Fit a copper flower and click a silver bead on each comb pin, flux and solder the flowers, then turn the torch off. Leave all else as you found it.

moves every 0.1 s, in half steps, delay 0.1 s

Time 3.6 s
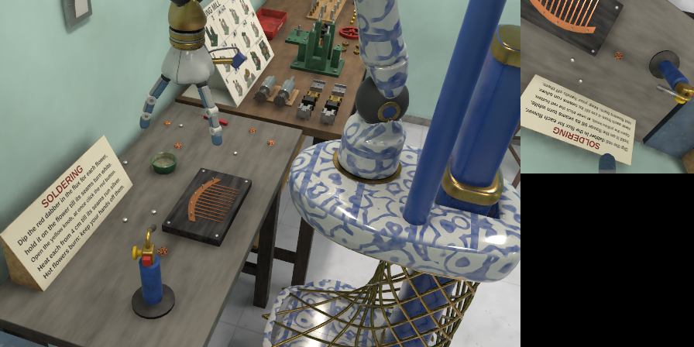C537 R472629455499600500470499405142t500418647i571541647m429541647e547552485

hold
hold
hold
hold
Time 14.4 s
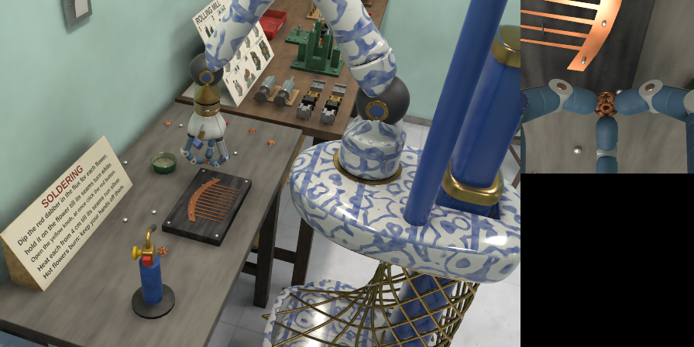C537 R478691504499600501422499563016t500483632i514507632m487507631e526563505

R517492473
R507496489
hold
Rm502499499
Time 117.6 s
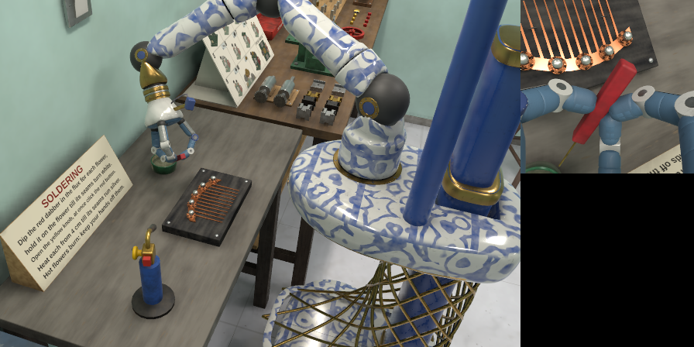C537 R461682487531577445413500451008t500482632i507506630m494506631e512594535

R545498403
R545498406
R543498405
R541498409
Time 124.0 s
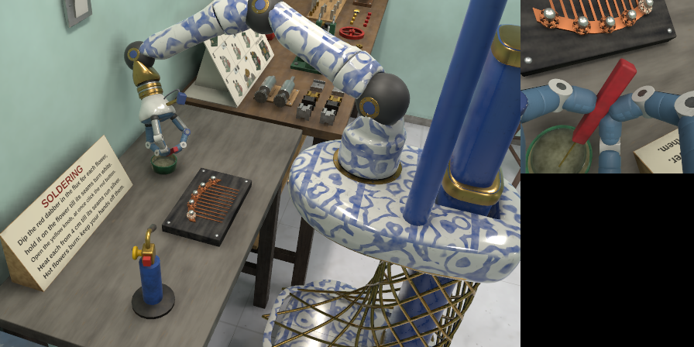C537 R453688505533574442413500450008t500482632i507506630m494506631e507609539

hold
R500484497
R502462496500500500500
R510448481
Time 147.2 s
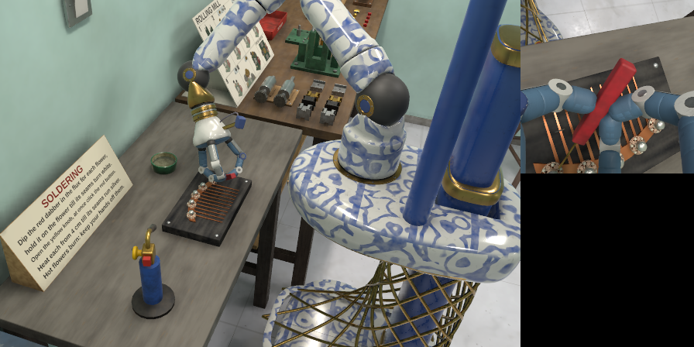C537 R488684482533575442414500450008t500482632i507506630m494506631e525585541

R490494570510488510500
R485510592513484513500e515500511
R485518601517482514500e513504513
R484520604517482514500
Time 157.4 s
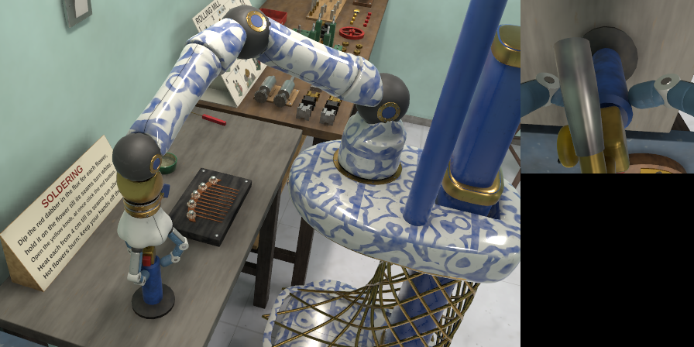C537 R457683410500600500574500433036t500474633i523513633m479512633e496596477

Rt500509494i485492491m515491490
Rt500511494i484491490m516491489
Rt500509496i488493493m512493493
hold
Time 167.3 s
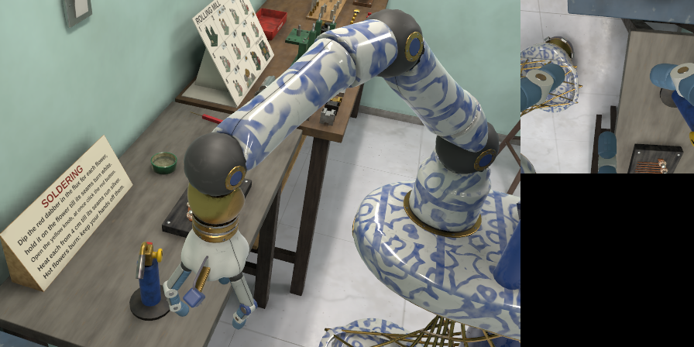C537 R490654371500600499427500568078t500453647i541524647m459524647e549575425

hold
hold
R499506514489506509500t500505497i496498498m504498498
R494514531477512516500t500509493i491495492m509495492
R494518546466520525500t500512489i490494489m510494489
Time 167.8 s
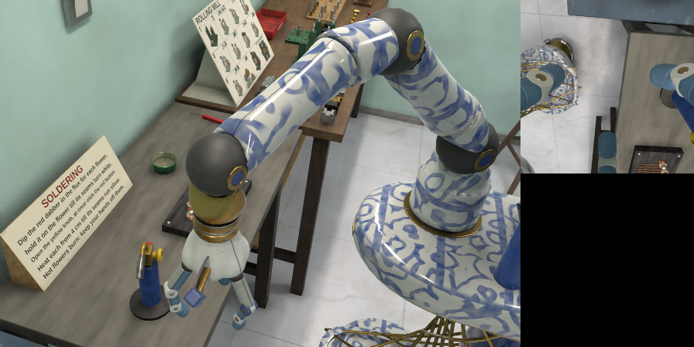C537 R490656372496600494429501570073t500456645i538522645m462522646e552571430

R492524550461526532500t500512489i490494489m510494489
R492526553461532537500t500510493i491495493m509495493
R492526556465534539500i497498497m503498497
R492528556469536541500t500503499i498499499m502499499
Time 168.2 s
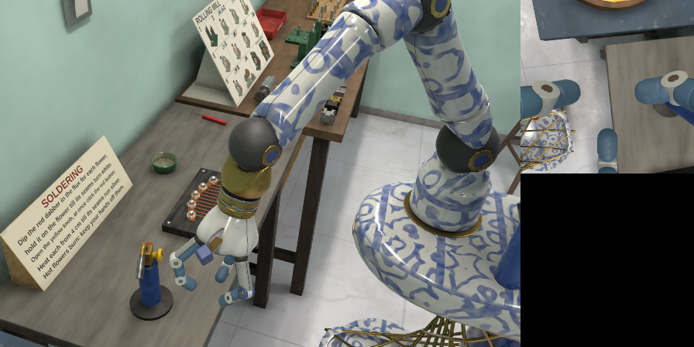C537 R487661383469591472443506582043t500471633i525515633m475515633e563560441

R492530553470536543500t500499502i497498498m503498498
R492530550476536546500t500498503i490494495m510494495e531496443
R489528553483536548500t500497501i499499500m501499500e511510426
R485528557494536552500t500502497e484528417
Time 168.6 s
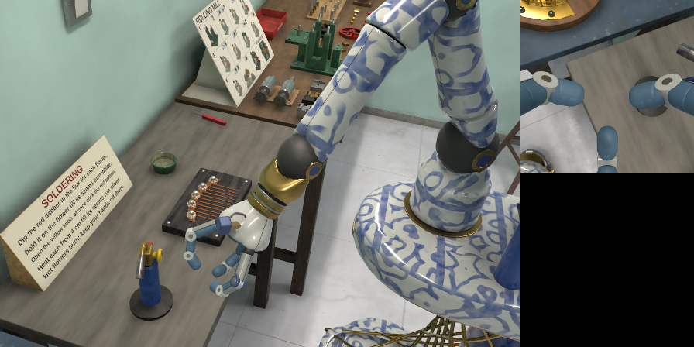C537 R484666394435569468464509593034t500471636i520511630m480511630e569559433

R483530555502534556500t500503497e459550412
R478530552511532558500
R474528544517528558500
R470522530519524557500
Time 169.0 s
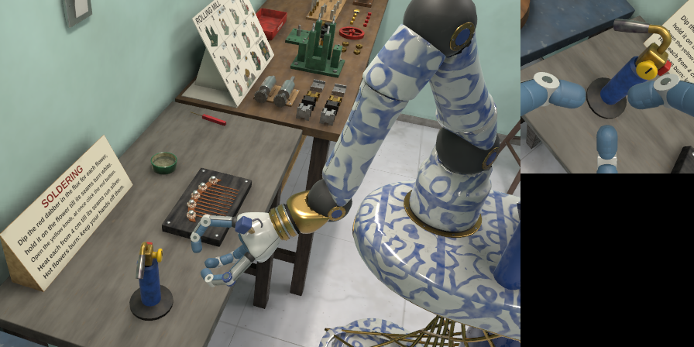C537 R480671404411543485483500599038t500473633i523513632m477513633e562567420

R467516517517520556500
R471512506514514545500
R479508499511508532500
R489504496507504518500
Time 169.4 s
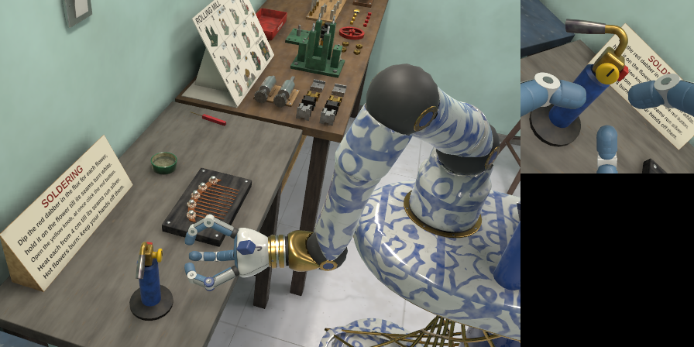C537 R473673410400505502502484599038t500473633i523513632m477513633e550592401

R497502497
hold
hold
hold
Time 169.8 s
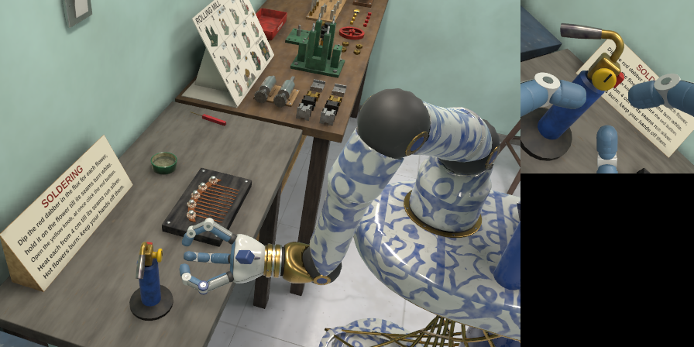C537 R473673410400500504504483598038t500473633i523513632m477513633e549594400

hold
R486502499e499506496
R469502497498500501500
R459502497
R459502500
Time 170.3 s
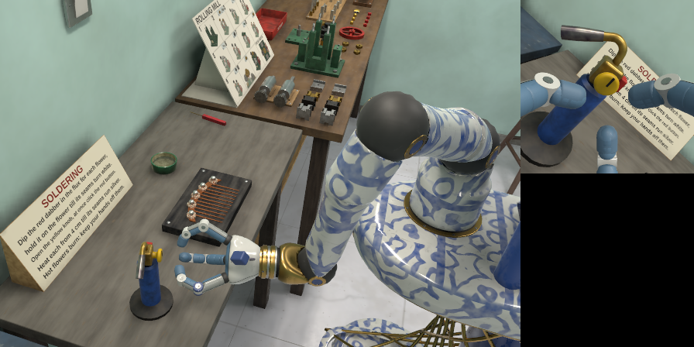C537 R468674409400500504504483599038t500473633i523513632m477513633e548595400

R464500501
R476498499
R487498500
hold
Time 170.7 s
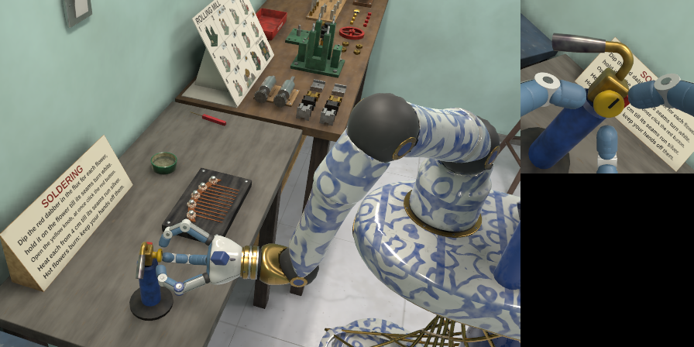C537 R462674409400500504504483598038t500473633i523513632m477513633e546596402

hold
hold
Rt500506500i496498500m504498500
hold
Rt500505500i496498500m504498500
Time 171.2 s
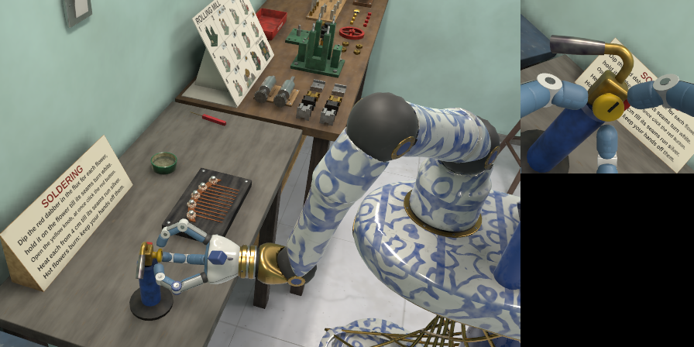C537 R461674409400500504504483598031t500478633i521512632m479512633e546596402

Rt500503500i496498500m504497500
Rt500502500i496498500m504497500
Rt500503500i496498500m504497500
Rt500503500i496497500m505498500
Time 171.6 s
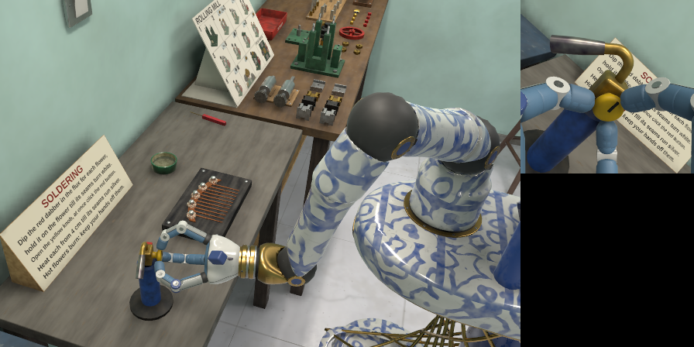C537 R461674409400500504504483598023t500481633i517510633m483509633e546596402

Rt500504500i500499500m505498500
Rt500501499i497498498m503499498
Rt500502497i495497496m504498496
hold
Rt500502499
Ri496498498
Rt500501500m503498499
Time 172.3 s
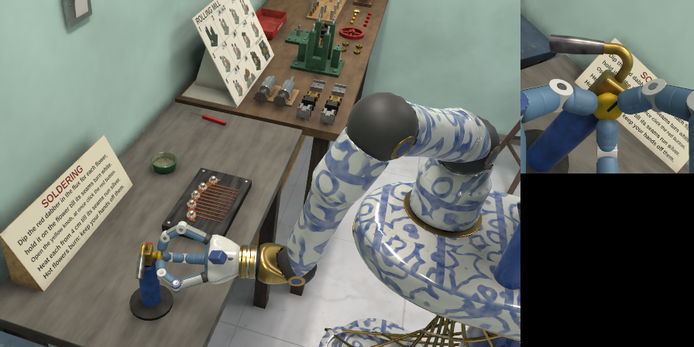C537 R462674409400500504504483599018t500483631i515509632m486508631e546596402

hold
R500500500513500500500
R498500501536500499500
R498502501551500499500
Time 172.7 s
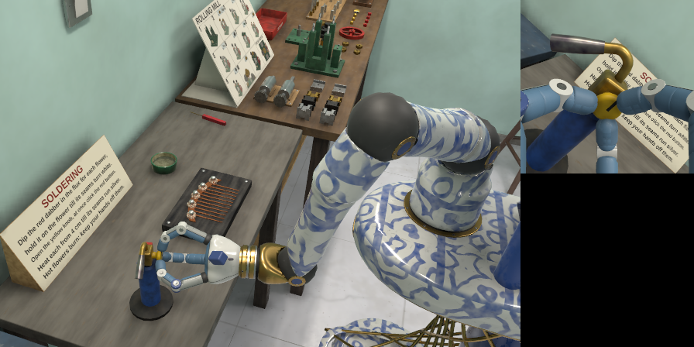C537 R462674409400500504504480598018t500483632i515509632m486507632e547596401

R500502500556500498500
R500500500557500497500t500502499i496496498e523510471
R500500500557500497500t500503498i496494497m504499498
R499500498557500500500
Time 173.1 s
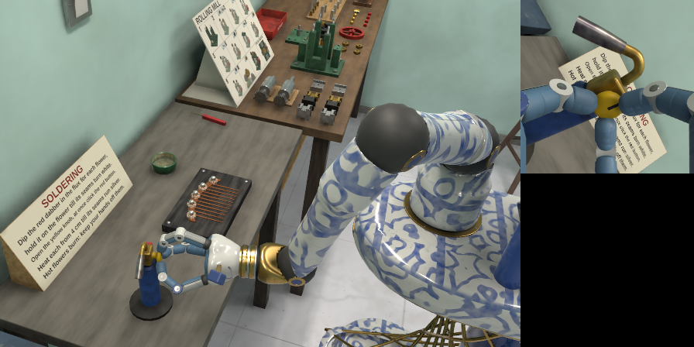C537 R462674409400500503503439579017t500483632i514511632m487506632e551598395

R498500501557500500500t500504498i495492496m505499497
R500500500556500498500m506499497
R499500498556500498500t500505497i495490495m506499496
R499502498557500497500i494490494m507499496e524518472
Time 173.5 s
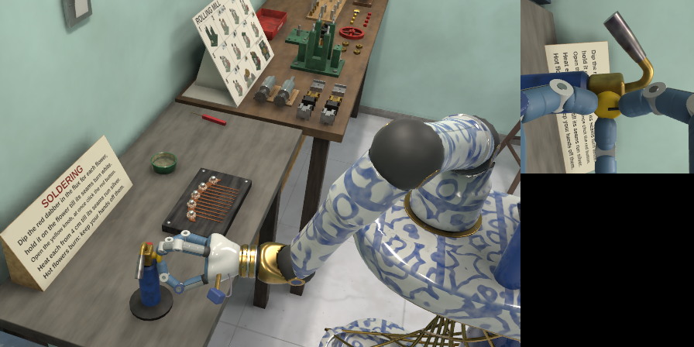C537 R462674409400500503502415553017t500483632i513511632m487506631e554600391

R500502500557500497500t500506497i494489494m508498496
R500502500546500499500t500506497i493488493m508498495
Rt500507496m509497494
Ri492487492m510497494
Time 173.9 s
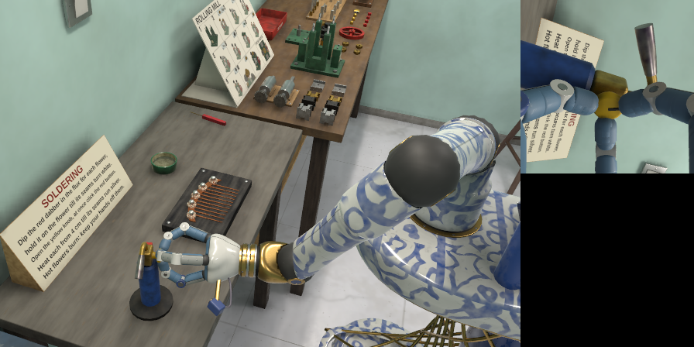C537 R462674409400500503501401517017t500483631i514511632m487506631e559603386

R499502498500500500500
Rt500508495i491486491m511497493
R499502498513500500500i491485490m512497492
R500502500534500498500
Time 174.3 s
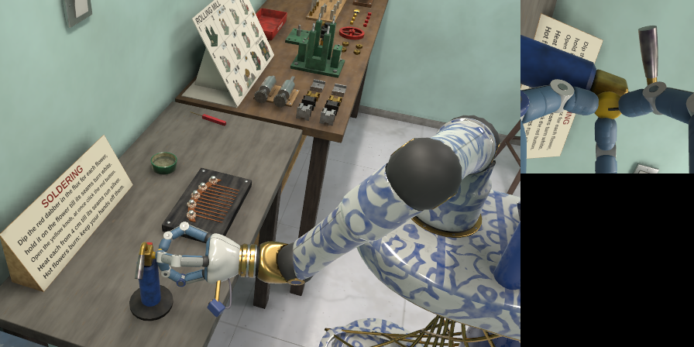C537 R462674409400500503501401514016t500483631i514511632m487506631e559604386

R500500500550500498500
R499502498556500498500
R499502498557500500500
R500502500557500500500e527532473
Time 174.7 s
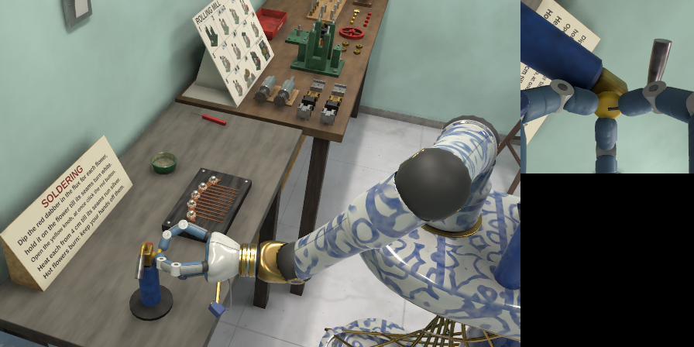C537 R462673409400500503499403477016t500483631i514510632m488506631e564607381

R498502501556500498500
R498502501557500497500
R498502501556502498500i491485490m511498493
R498502501557502500500
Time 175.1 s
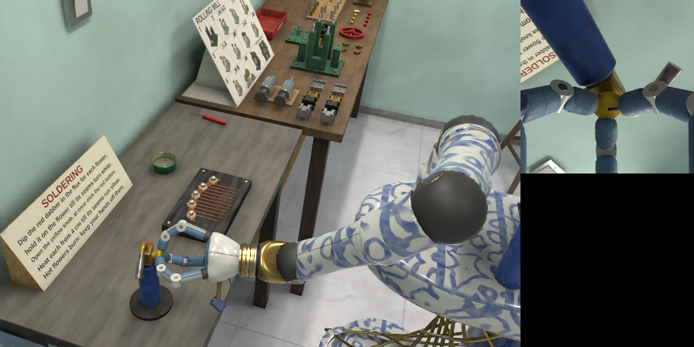C537 R462673409400500503498420439016t500483631i514510632m488506631e569613377

R498504501557500500500
R498504501556500498500
R498502501557500497500
R500502503557502497500
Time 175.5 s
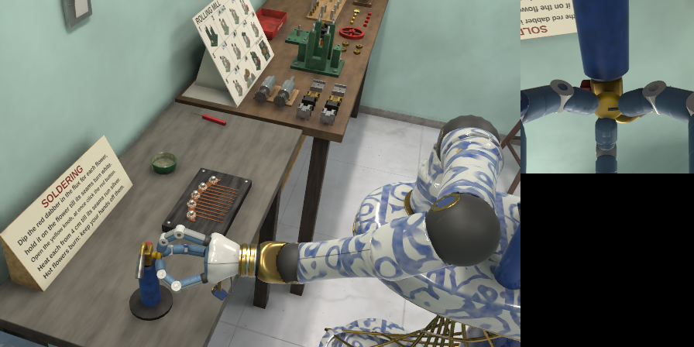C537 R462673409400500503498451413016t500483631i514510632m488506631e574619373

R500502503557502500500t500509494i491484490m510498494
R500502503556500498500e531548485
R500502503556500498500
R500502503557500500500
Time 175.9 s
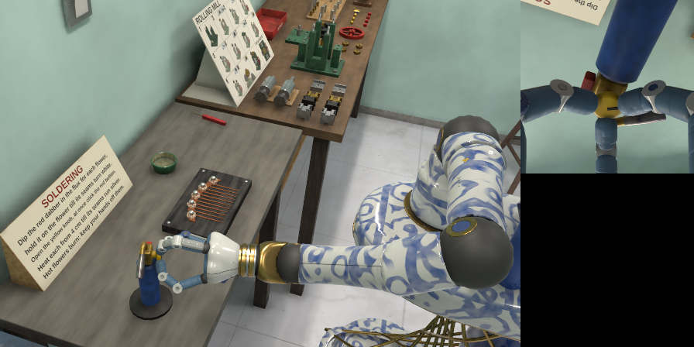C537 R462673409400500503497492400016t500483632i514510632m488506631e580628370

R500500503544502500500
R498500501523502499500m512501493
hold
hold
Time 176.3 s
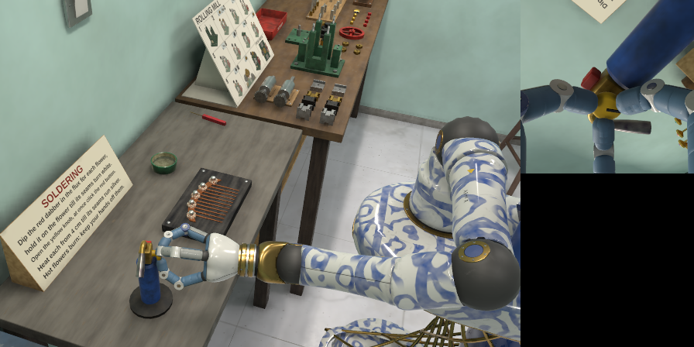C537 R461674409400500503497517401017t500483632i515508631m487506631e583633369

hold
Rt500505497i495494496m506499497
R501500502500500500500t500501500i499500500m500499500
Rt500499500i501500500m499500500
R500498500t500498500i502501500m498501500
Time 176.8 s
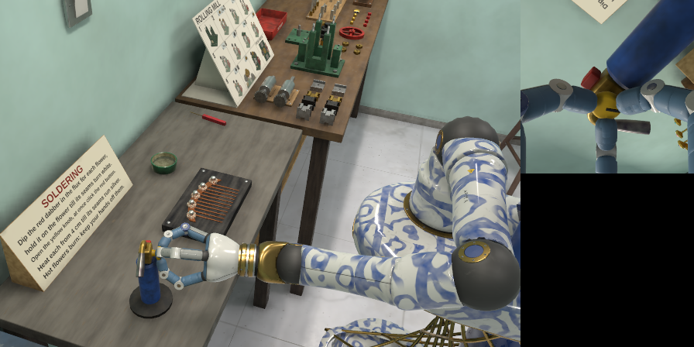C537 R462674410400500504496516401018t500482633i515509632m486507632e583633369

R499498498497500500500t500498500i502501500m498501500
Rt500497500i503501500m497502500
Rt500491500i508505500m492505500
R500498500497500500500t500484500i512507502m487508501
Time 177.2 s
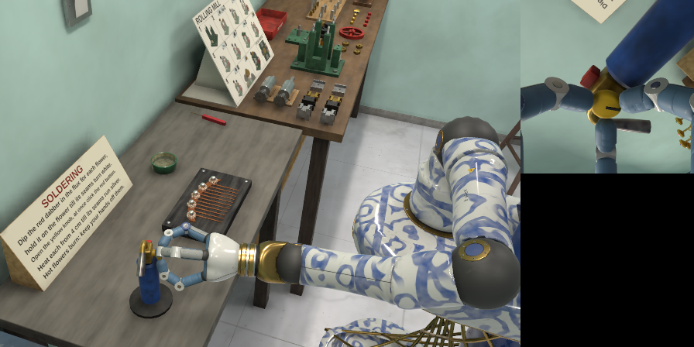C537 R461674409400500504496515401027t500477633i519510632m483509632e583632369

R500498503486500501500t500486505i515509509m484510508
R500496503474500500500t500490508m488508509
R498494501464500501500t500496506
R500494503457500502500t500499503i503502503
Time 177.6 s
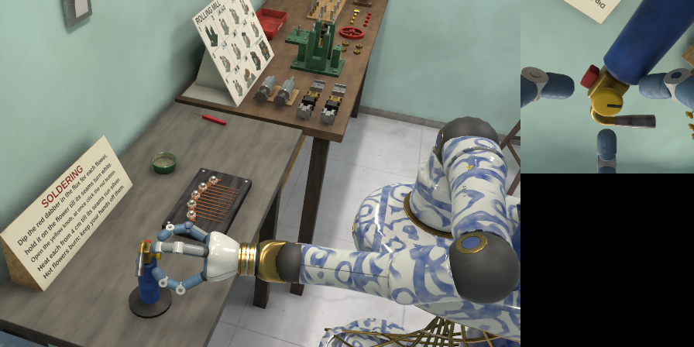C537 R461673410400500504496498400061t500462640i533519640m467519640e581628370

R500494503456500503500i501500501
R500494503454500501500
R498494504454498501500
R497494503459498500500
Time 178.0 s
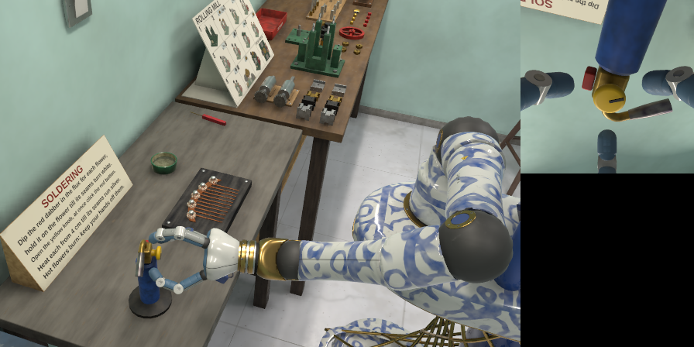C537 R461672410400500503497465406062t500462641i534519641m466519641e576620372

R488494502469500500500t500499500
R480496501480500501500
R473498502490500500500
R471500503
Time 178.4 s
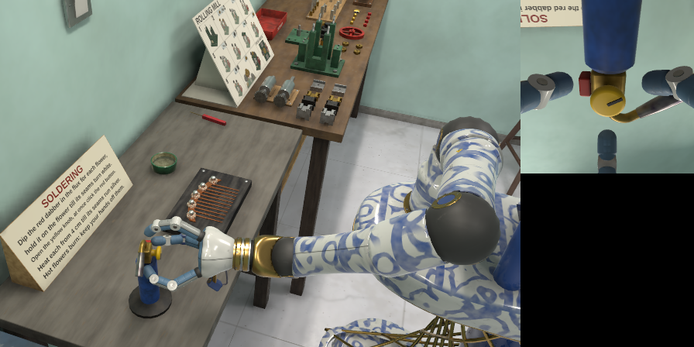C537 R458671410400499504497450413062t500461641i534519641m466519641e572617374

R483498501
hold
hold
R500500500
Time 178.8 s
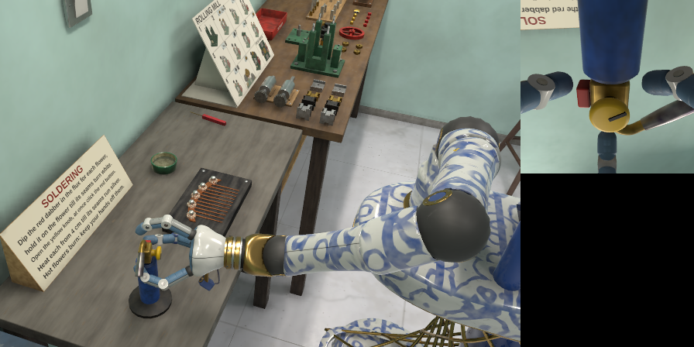C537 R455670411400500504497450414062t500461641i534519641m466519641e569617376

Rt500502498i497499497m502499497
Rt500505494i496498494m504498494
Ri496498494m504498494
Ri496498495m504498495
Ri496498497m504498497
Rt500501499i496498498m504498498
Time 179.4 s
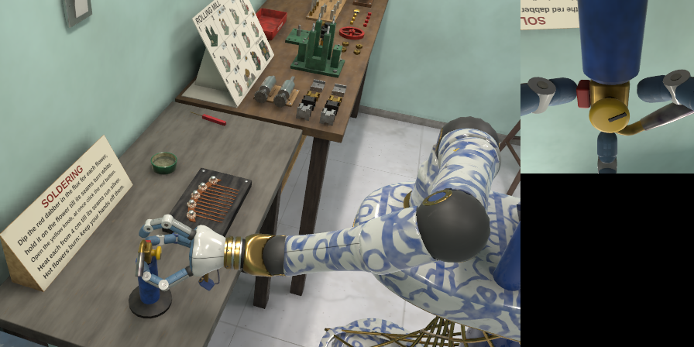C537 R455671411400500504497450413051t500466635i528516634m472516634e569617376

Rt500502498i496498499m504498499
Rt500503498i496498499m504497500
Rt500499502i495497500m504497500
Rm504497500
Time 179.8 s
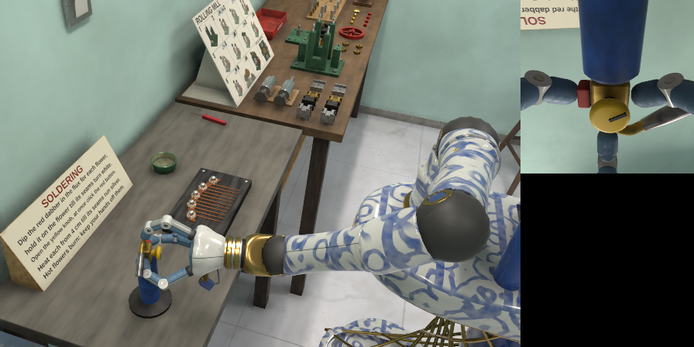C537 R455671411400500504497450413043t500467633i524514633m476514633e569617376

Ri496497500m501500500
Rt500505497i496497498m505498498
Rt500513493i488493492m513493492
Rt500518490i481489485m520489486
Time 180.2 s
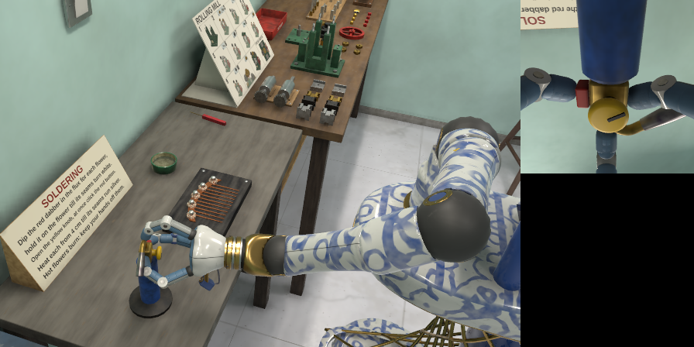C537 R455670411400500504497450414040t500466635i521512633m477512633e569617376

Rt500517491i479487483m521490485
Rt500515492i476483481m517496492
Rt500514494i479482483m506502503
Rt500511495i484482486m501505505
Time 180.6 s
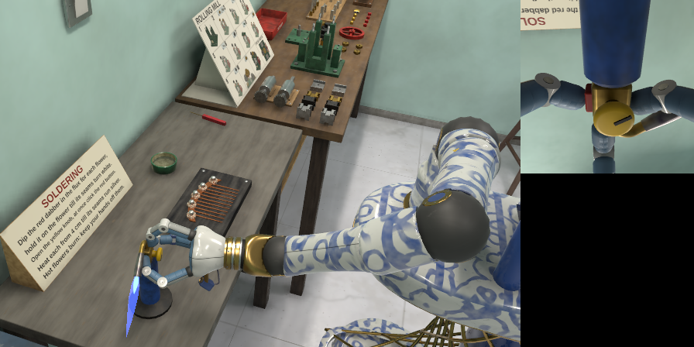C537 R455671411400500504497450413024t500474632i518516632m490502624e569617376

Rt500512493i483480484m503505503
Rt500510494i484486487m502502501
Rt500503498i495494496m501501500
Rt500499500i501500500m500500499
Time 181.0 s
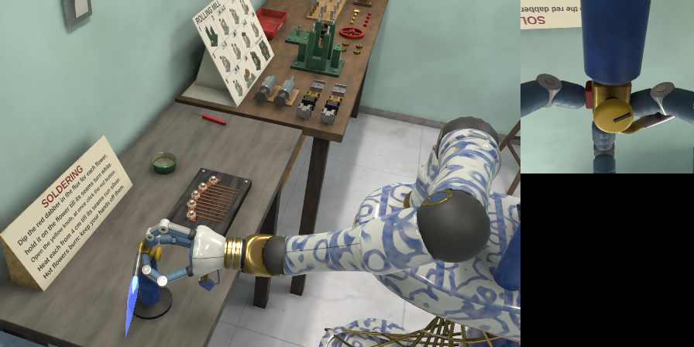C537 R455670411400500504497450413023t500474633i516516633m491502626e569617376

Rt500498500m499500500
Rt500498500i502500500m498500500
Rt500498499m497501500
Rt500495499i505500499m493505501
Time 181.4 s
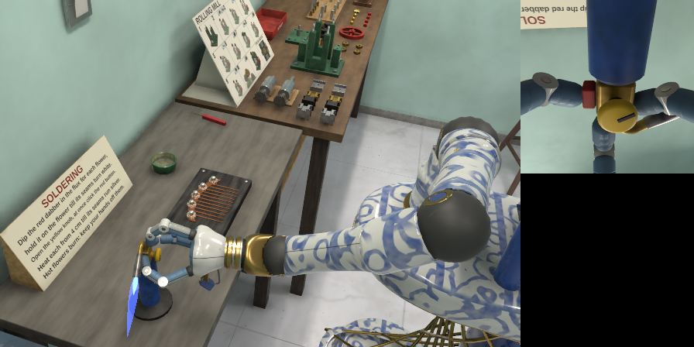C537 R455670411400500504497450413028t500471633i519519633m490503626e569617376

Rt500492503i511502502m484511507
Rt500493505i514503504m483512510
Rt500497504i512502505m487510509
Ri505498502m493506504
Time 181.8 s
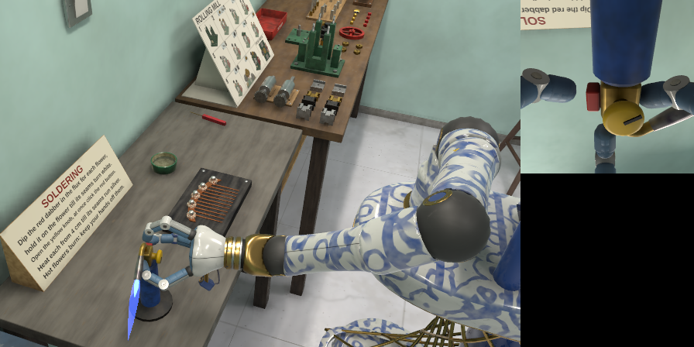C537 R455671411400500504497450414049t500464636i528520635m477512632e569617376

Rt500501500i499497500m497503502
R503500500
R517500499m499501501
R536500499
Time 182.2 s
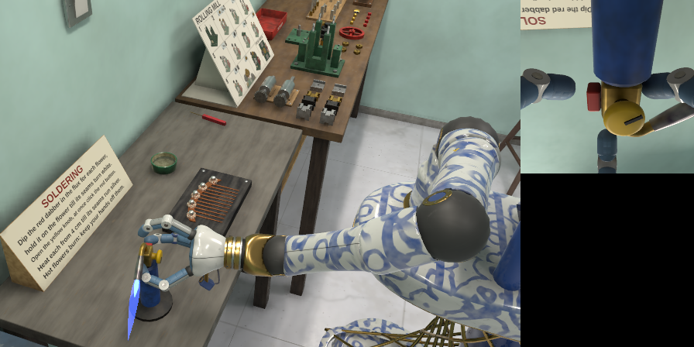C537 R456671411400500504497450413056t500464637i532518637m470517637e570617375

R554498500
R564500499
R556500498
R541500500
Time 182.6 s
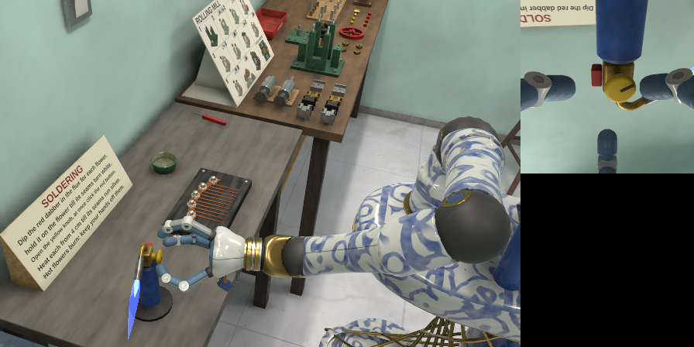C537 R467671410400500503497450413056t500464637i532518637m469518638e578614373

R520500499
hold
R500500500
hold
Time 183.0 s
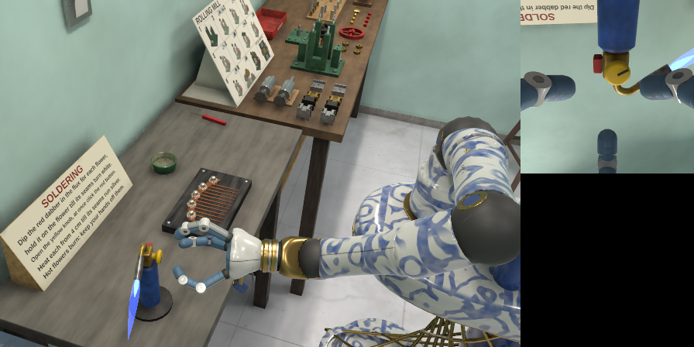C537 R471671410400500504497450414056t500464637i532518637m469518638e580614372

Rm499500500
Rt500494504i505503504m494503504
Rt500479510i517510510m482510510
Rt500465510i526515510m473516510
Rt500464505i531518505m468519505
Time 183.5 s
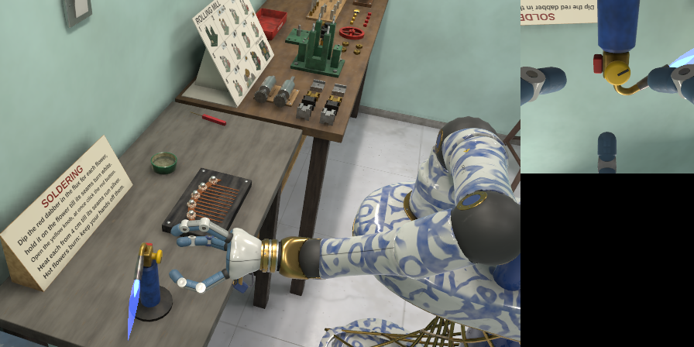C537 R471671410400500504497450414096t500442647i548528647m452527647e580614372

Rt500476500i523513500m477514500
Rt500489498m488507498
hold
hold
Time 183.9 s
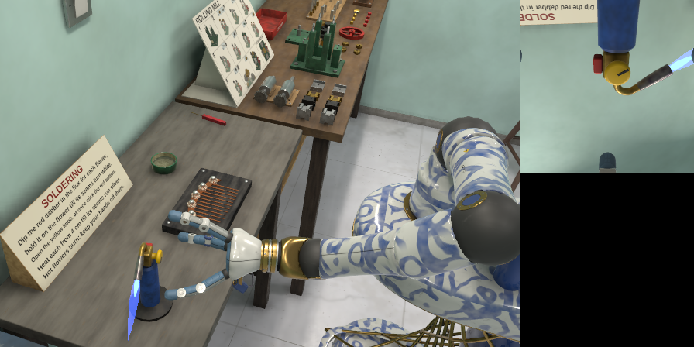C537 R471671410400500504497450414142t500419647i570540647m430541647e580614372

hold
R499508498509498495500t500505500i498499500m502499500
R499518496521498491500t500512500i493496500m507496500
R499524493527496488500t500512500i490494500m509494500
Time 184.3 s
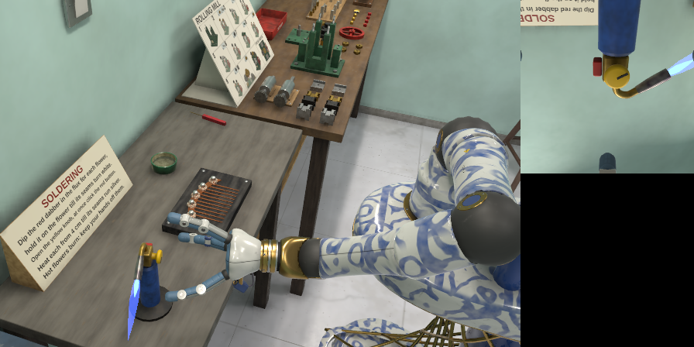C537 R471672410400502503496454411142t500422647i569540647m431540647e580614372

R499526493528496487500t500510499i491495499m509495499
R499526493530496486500t500506500i491495499m508495499
R499528493530496486500t500505500i491495500m509495500
R499528493530496486500t500504500i490494500m510494500
